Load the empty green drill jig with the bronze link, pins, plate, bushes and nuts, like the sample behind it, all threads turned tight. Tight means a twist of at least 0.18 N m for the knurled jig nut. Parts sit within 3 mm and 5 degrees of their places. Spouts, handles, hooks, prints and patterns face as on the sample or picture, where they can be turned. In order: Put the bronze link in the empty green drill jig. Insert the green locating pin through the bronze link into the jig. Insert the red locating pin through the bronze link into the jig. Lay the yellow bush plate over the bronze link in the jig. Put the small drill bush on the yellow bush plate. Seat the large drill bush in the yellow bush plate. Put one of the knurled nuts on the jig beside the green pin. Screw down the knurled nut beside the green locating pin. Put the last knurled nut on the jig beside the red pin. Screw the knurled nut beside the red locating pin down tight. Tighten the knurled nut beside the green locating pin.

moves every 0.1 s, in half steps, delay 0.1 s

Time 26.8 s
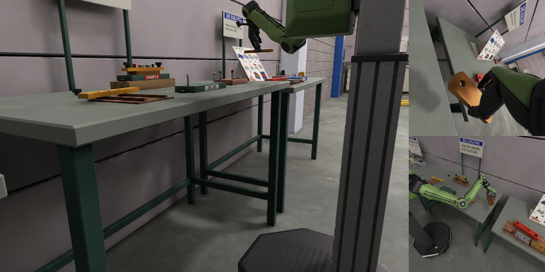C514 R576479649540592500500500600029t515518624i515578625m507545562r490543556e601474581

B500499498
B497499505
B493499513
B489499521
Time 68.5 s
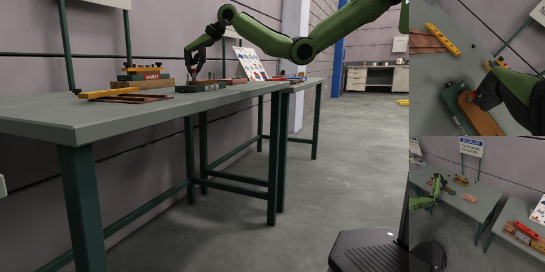C514 R490506505495600503401494514000t513545621i517552624m507545563r490543556e584489507

R501496491
R499492492t502496503i499504501m500499511r500497510
hold
Rt503498503
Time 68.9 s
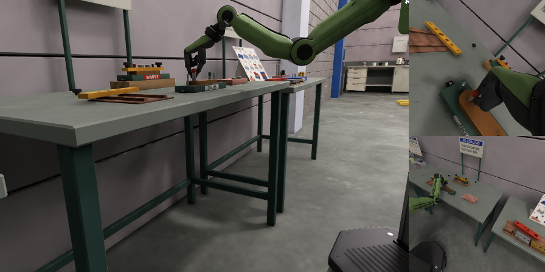C514 R490506505495600503401495514000t512543622i516555625m507544568r490541561e583488506

Ri500499500r500500503
Rt505508497i502490496m500500499r500501500
R500500500t505516493i503482493m500500497r500500497
R499500498t505520491i504479491
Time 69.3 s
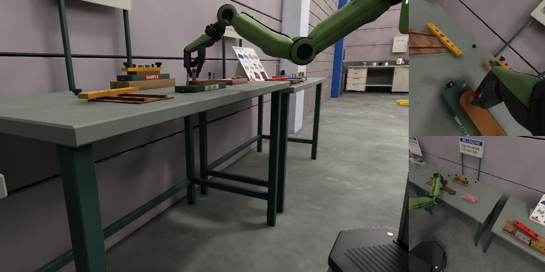C514 R490506504495600503401495514000t512540624i516556626m507544573r490540566e583488506

Rm500500497r500500497
Rm500500497r500500497
Rm500500497
Rt506513494i503483492r500500498
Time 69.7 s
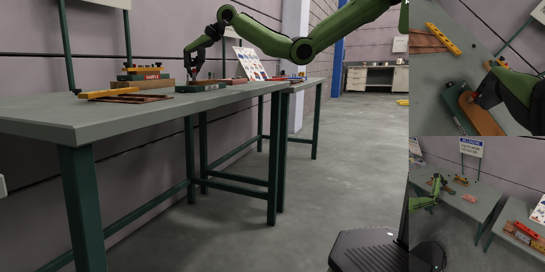C514 R490506505495600503401495514000t511545622i516553625m507544569r490540561e583488507

Rt505505498i502491496m500500501r500500501
Rt503491501i499503499m500500505r500500504
Rt502484503i496510501m499500506r500500506
Rt502485502i498510501
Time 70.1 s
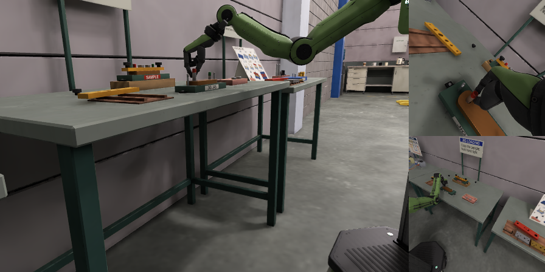C514 R490506505495600503401495514000t512542622i518555624m507544571r490540563e583488507

Rt503489502i498508502m500500502
Rt501496500i498503500
Ri499501500
R500498500t500501500
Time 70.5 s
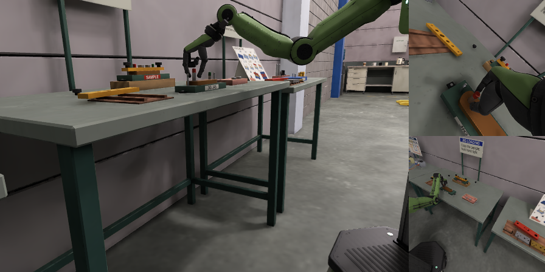C514 R490506504495600503401495514010t515529624i515564626m506544574r490540566e583488506

R499490498499500498500
R499480498499502496500
R499470496496504495500t500501500
R499464496496504495500
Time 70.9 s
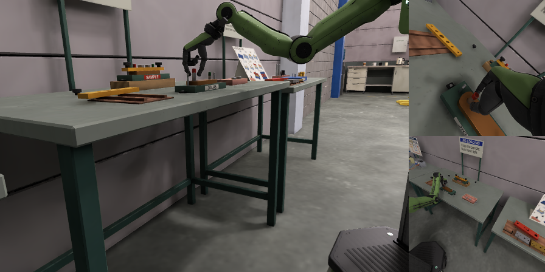C514 R490504504497600502401496514009t515529624i515564626m507544574r490540566e582487506

R499470496496504495500
R499478498
R500490500499502498500
hold
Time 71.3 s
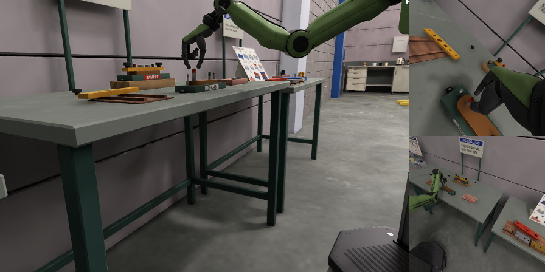C514 R490498503500600500401500517009t515530624i515564626m507544574r490540566e579482505

hold
Rt500501500i500499500
Rt500504500i500495500
hold
Rt500504500i501495500
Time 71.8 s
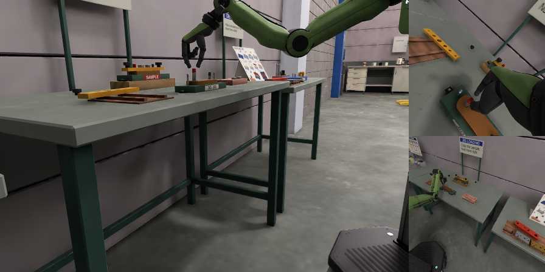C514 R490498503500600500402500517006t515532624i515561626m507544574r490540566e579482505

Rt500504500i501495500
Rt500504500i501495500
Rt499504500i500495500
Rt499504500i500494499
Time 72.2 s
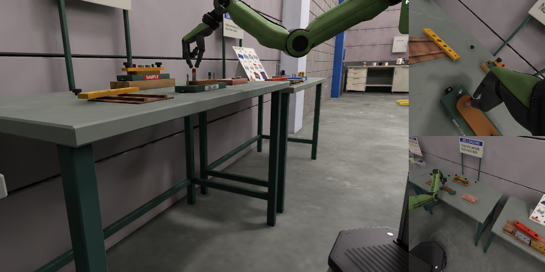C514 R490498503500600500402500517000t515537624i516555626m507544574r490540566e579482505

Rt500504500
R500506500t500504500i500497500
R500516500t500502499i500497499
R500522500t501509497i502490497m500500498r500500498
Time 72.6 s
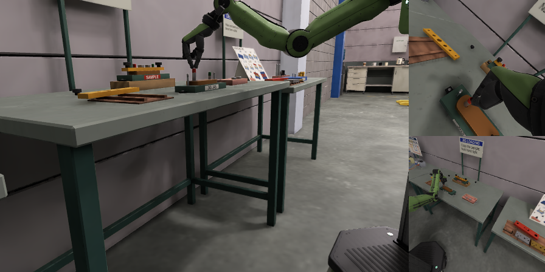C514 R490498503500600500402500517000t515540625i516553626m507544574r490540566e579482505

R502530499t501510497i502490497m500500497r500500497
R504540499t501509498i501493498m500500497
R504548499t502512497i501489496m500500497r500500497
R504558499t502509498i501491497m500500497
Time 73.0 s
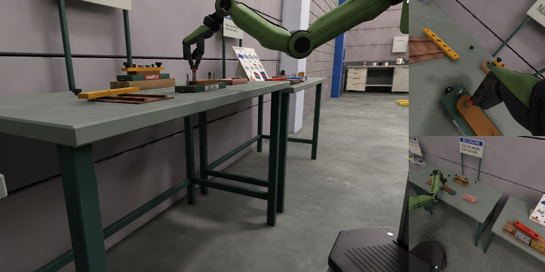C514 R490499503498600500402498517000t513540624i517551625m507544571r490540563e580483506

R506566500
R505560496
R503522489t503508497i502488496r500501499
R507508487t503510496i502487495m500500499r500501498
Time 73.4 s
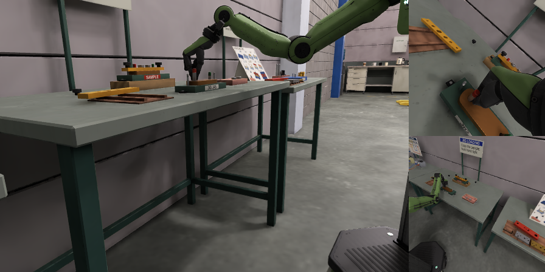C514 R490508505500600500402500518000t512542624i516552626m507544569r490540562e582487506

R505508488499500498500t504511496i503485495m500500498
Rt504511496i503483494r500501498
Rt504511496i503482493m500500498
Rt504513495i503481492m500501498r500501498
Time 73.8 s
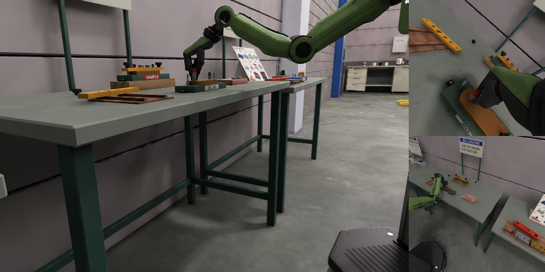C514 R490508505500600500402500518000t512544624i516553626m507544567r490542559e583487506

Rt504514495i504480492m500501498
Rt504515494i504479491m500501498r500501498
R503502489m500500498
R503492489i504478491
R500474487r500500499
R498454488
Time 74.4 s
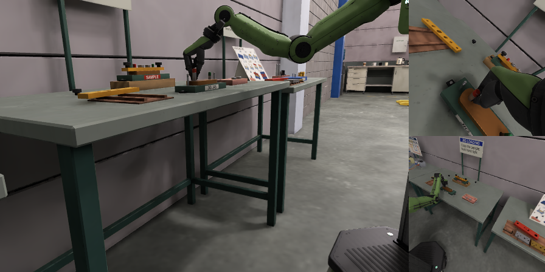C514 R490508505501600500402501518000t512545623i516554626m507545563r490543557e582486506

R498448488
R498460488
R499478490500498500500
hold
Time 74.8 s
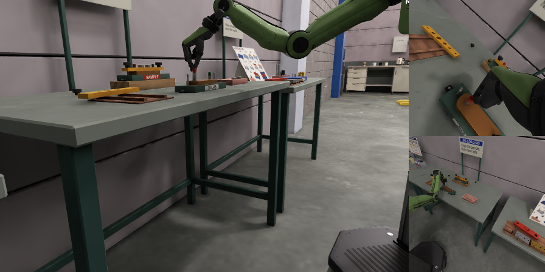C514 R490500504501600500402501518000t511545623i517552626m507545563r490543556e580483506

Rt505511496i503484493
R501500497t504506498i501490496m500500501r500500501
Rt505505499i502491497m500500503r500499503
Rm500499504
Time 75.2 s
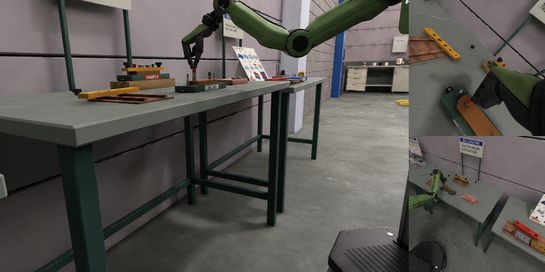C514 R490498503500600500401500517000t511543623i517552626m507545563r490543556e579482505

Rt504506498r500499503
hold
Ri500492497
R501504496t504508498i501491497
R500508492500498500500t503508498
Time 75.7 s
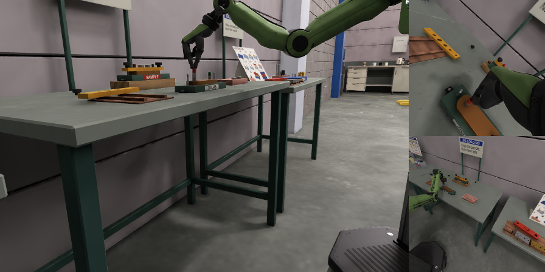C514 R490498503500600500401500517000t512542624i517551625m507544567r490542560e579482505

R500514492t503505499i500496499m500500502r500499501
R503520495t504514495i502485494
R503528497t505515495i502484494m500500499r500500499
R501534497t505516495i503483493m500500497r500501498
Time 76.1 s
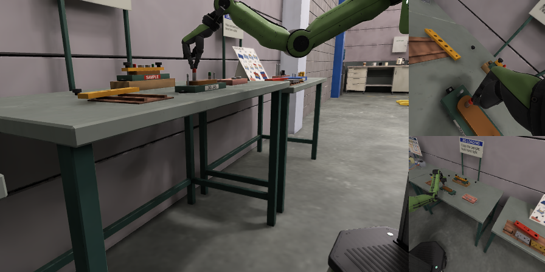C514 R490499503499600500401499516000t511542624i517551625m507544569r490541561e580482505

R501538497t505516494i501483492
R503542495t506517493m500500497r500501498
R504544499r500501498
Ri502483492m500501498r500501498
